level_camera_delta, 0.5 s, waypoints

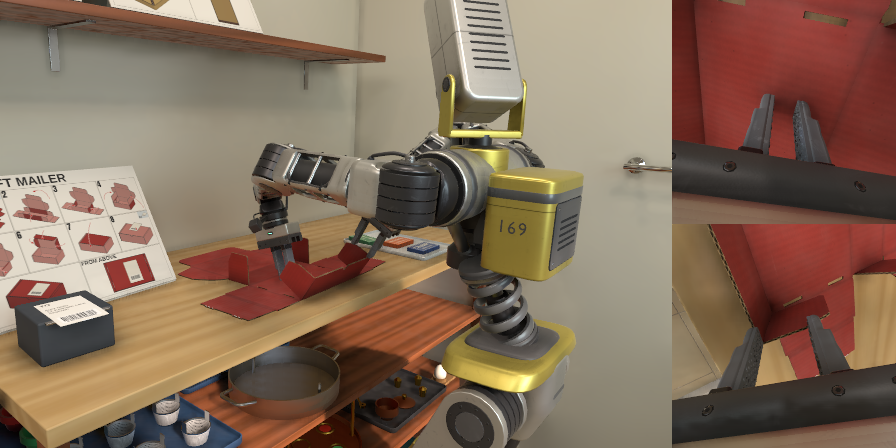R 79 328 1253, -38 88 29, -69 -48 54, 45. L -106 394 1214, 26 95 -20, -74 32 59, 20. Base. Camera 1274, 1 21 98, 100 -3 0

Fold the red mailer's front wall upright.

R483496500504500502499 L496502501500500500499 B500500500
